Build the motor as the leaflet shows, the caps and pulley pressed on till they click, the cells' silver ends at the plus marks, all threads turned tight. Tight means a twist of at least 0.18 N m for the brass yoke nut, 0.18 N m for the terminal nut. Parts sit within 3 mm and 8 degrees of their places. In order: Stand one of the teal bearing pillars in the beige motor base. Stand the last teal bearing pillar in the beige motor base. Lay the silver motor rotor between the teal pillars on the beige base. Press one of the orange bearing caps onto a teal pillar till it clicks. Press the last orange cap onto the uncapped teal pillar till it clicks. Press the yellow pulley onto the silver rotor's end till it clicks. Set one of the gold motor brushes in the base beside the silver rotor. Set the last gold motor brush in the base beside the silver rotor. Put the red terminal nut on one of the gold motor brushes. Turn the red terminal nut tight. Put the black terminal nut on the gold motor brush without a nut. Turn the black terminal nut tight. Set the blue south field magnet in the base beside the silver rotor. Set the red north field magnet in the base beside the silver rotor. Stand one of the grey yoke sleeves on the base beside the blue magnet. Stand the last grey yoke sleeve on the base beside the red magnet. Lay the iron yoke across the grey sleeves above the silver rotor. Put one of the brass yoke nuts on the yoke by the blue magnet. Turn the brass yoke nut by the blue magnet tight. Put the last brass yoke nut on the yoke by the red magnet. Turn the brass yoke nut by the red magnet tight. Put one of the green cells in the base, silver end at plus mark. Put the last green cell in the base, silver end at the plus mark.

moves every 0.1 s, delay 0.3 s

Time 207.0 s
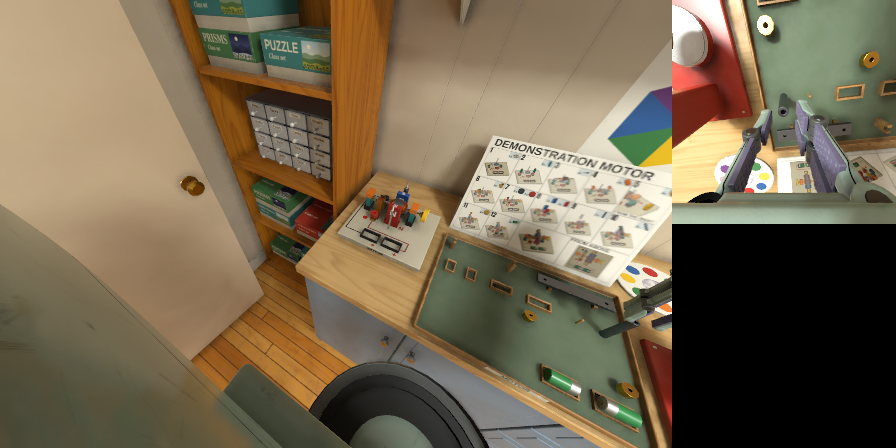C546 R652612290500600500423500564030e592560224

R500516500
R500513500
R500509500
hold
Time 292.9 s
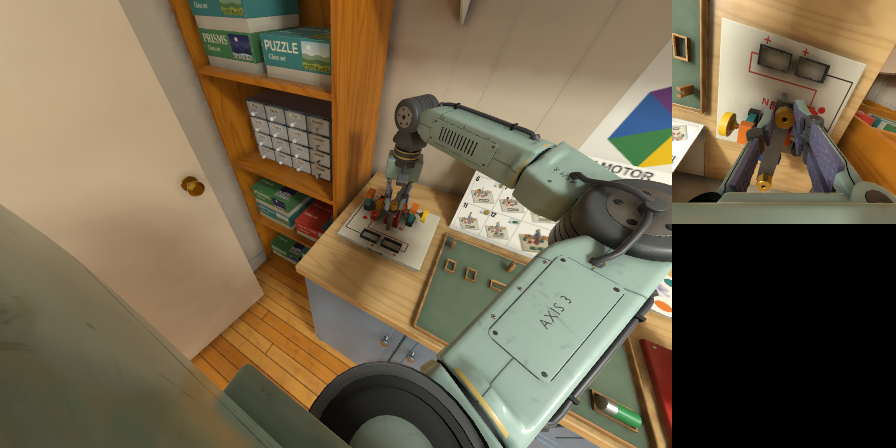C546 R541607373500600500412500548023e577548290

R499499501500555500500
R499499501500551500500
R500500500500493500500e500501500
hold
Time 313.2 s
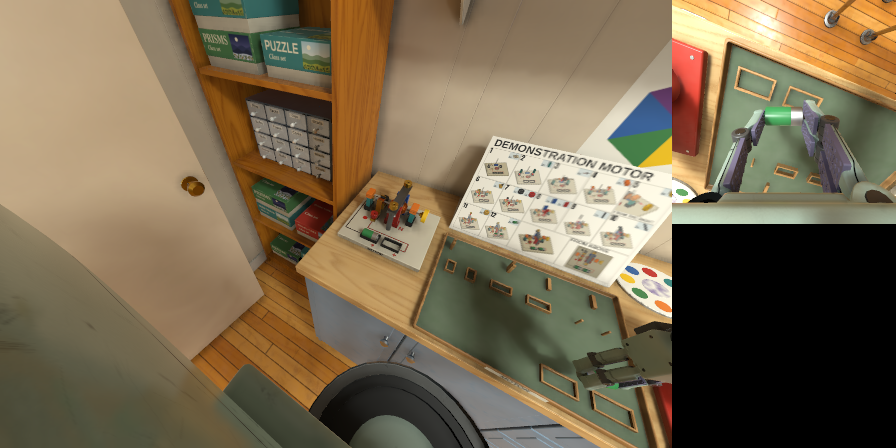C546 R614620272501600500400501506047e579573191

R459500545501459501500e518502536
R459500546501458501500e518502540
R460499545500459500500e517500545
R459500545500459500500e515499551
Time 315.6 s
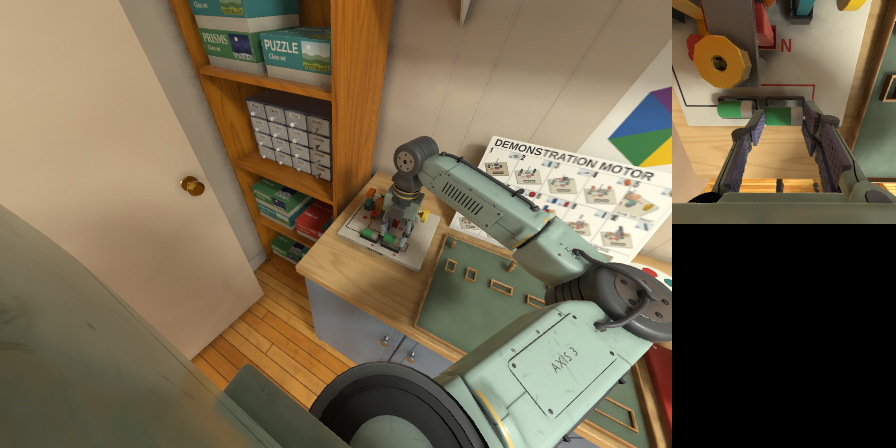C546 R540622355500600500585500447047e588574280

R502503502
hold
hold
hold
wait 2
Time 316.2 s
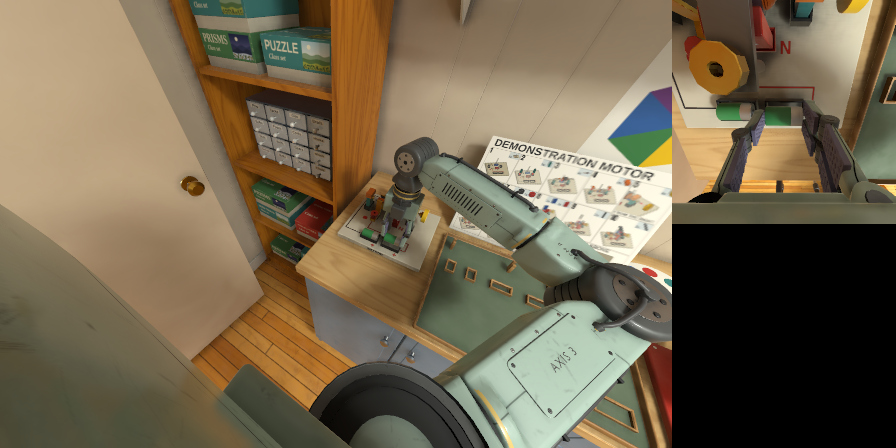C546 R540623355500600500585500447047e588575280

R500502500
R500504500
R500505500
R500504500
R500504500
R500504500
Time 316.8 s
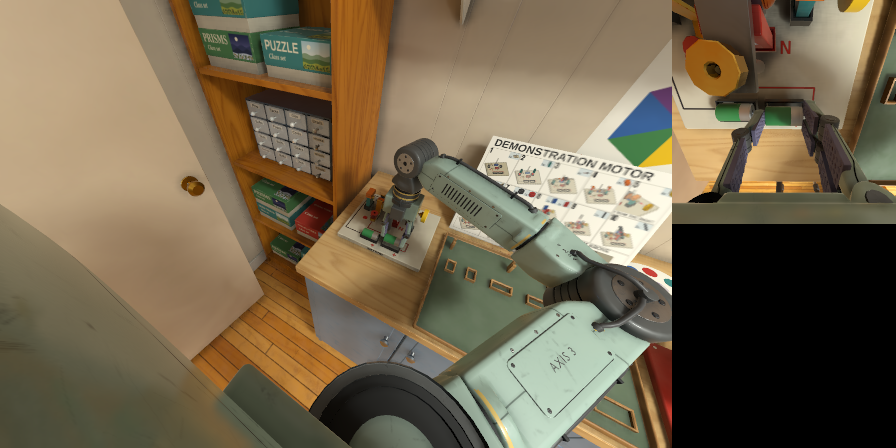C546 R540624355500600500585500447047e588576280

R500505500
R500505500
R500503500
R500501500
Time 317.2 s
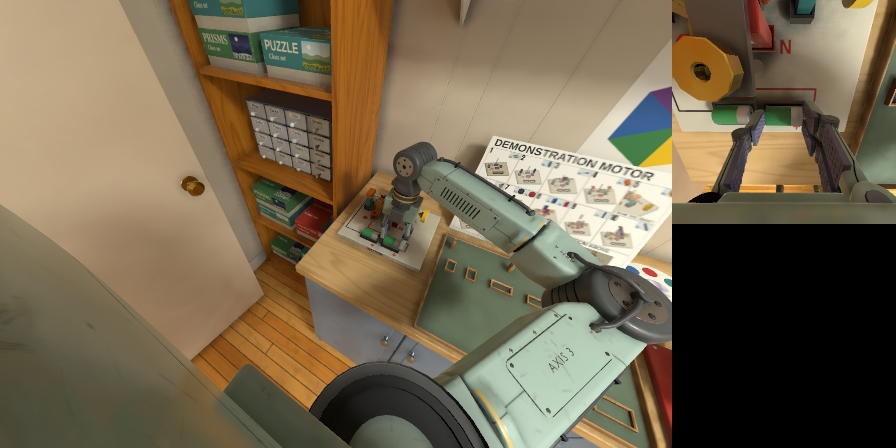C546 R540626355500600500585500447047e588577280

hold
hold
R500500500500500500510
R500500500500500500507
hold
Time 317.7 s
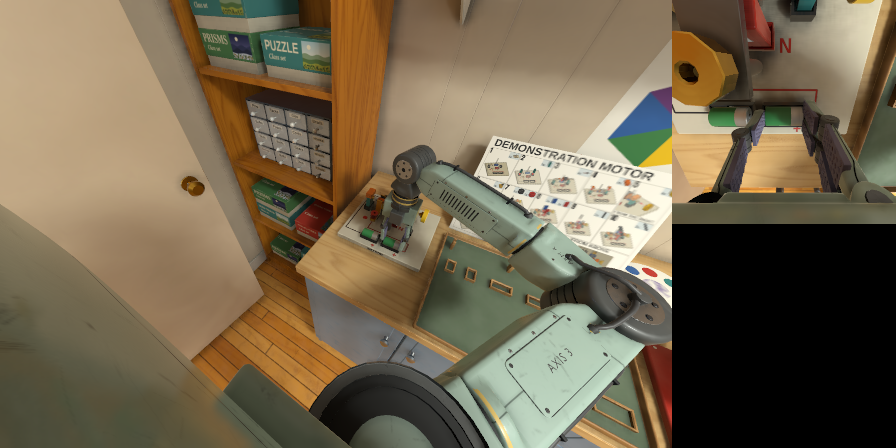C546 R540627355500600500585500447047e588577280

hold
hold
hold
R500492500
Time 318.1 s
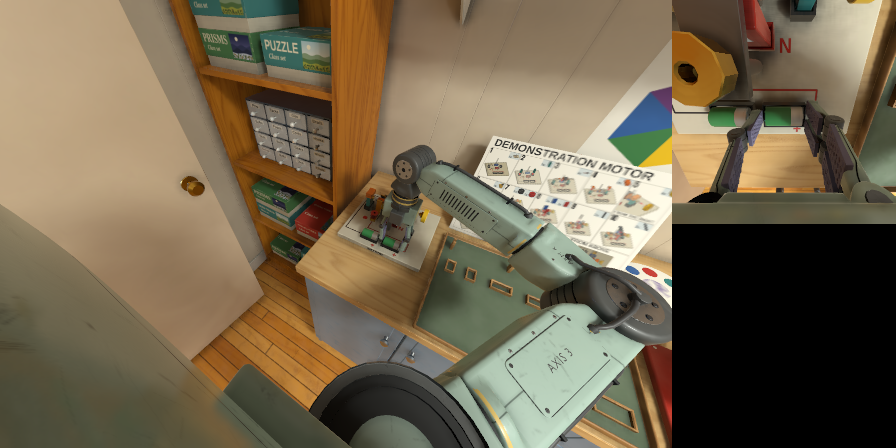C546 R540627355500600500585500447054e588577280

R500483500e499489501
R501470499e499482500
R503460496500500500506e500471495
R510454486e504462481
R518454473500500500515e506459467
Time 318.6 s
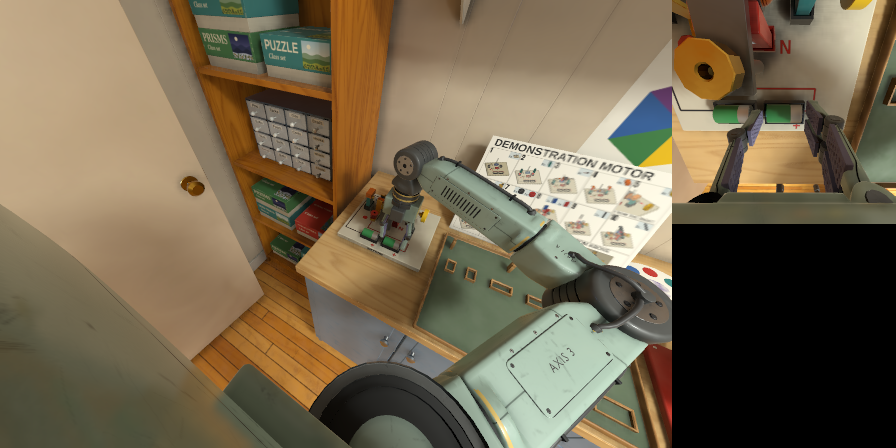C546 R540621355500600500585500447054e588573280

R527454460e509467453
R531459453e507468443
R528473459e504476448
R521486469e502489463
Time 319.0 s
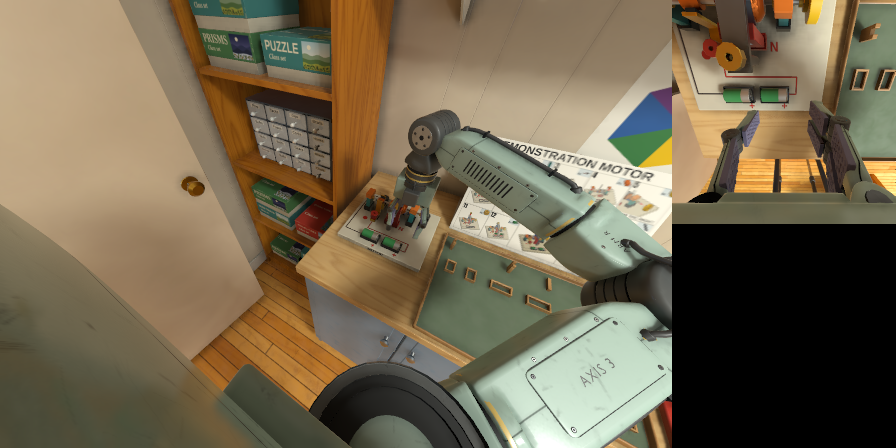C546 R548600344500600501585500447070e590557266

R512497483
R505501494
hold
hold
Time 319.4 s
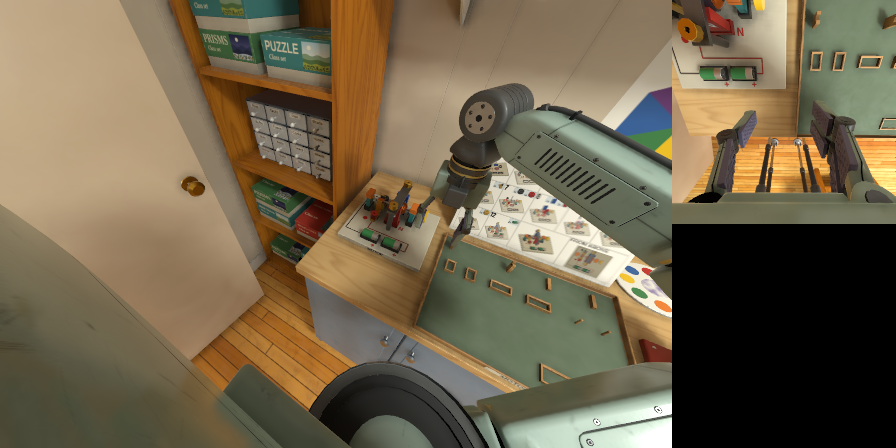C546 R556592331500600501585500447070e591551249

hold
hold
hold
hold
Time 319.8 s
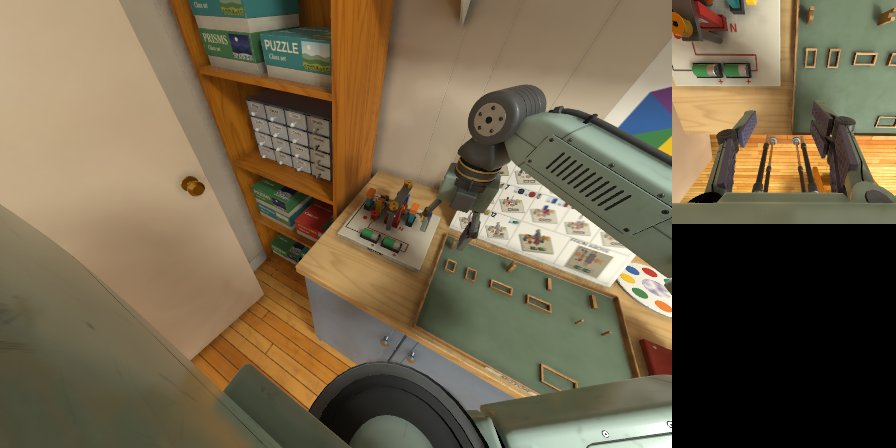C546 R557592330500600500585500447070e591551249

hold
hold
hold
hold
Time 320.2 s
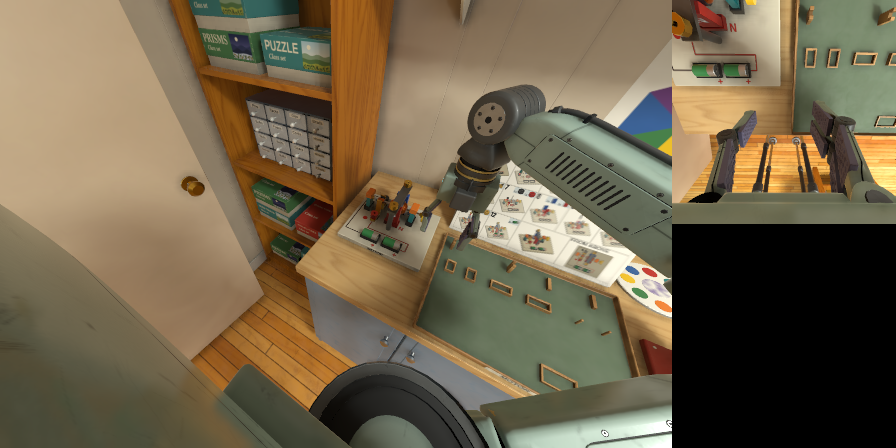C546 R557592330500600500585500447070e591551249

hold
hold
hold
hold
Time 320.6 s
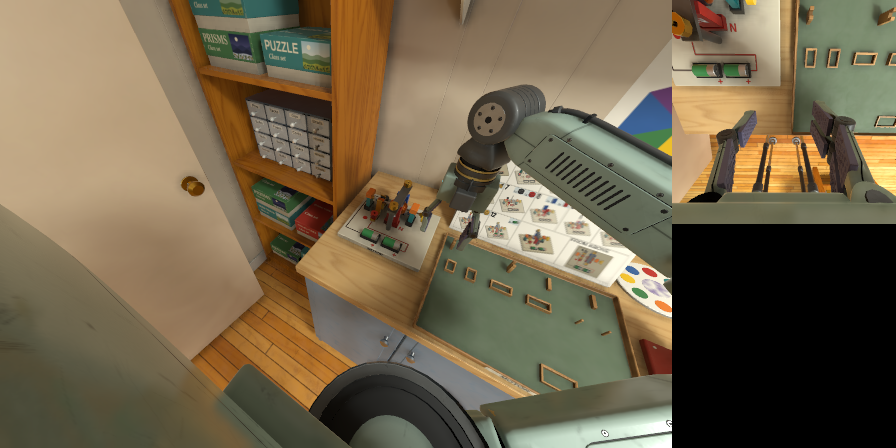C546 R557592330500600500585500447070e591551249

done
